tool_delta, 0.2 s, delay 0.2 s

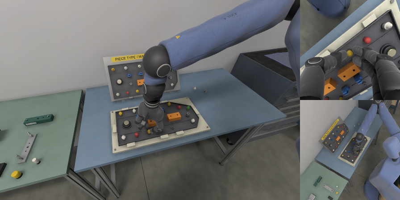R -7 533 364, -7 100 3, -90 -8 43, 12, tips 0 -18 175, 15 15 176, -15 18 177. Head -2 43. Camera 593, 0 68 73, 100 0 0

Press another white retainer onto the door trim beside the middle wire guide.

R463486482500500500503t500499501i500502501m500499500
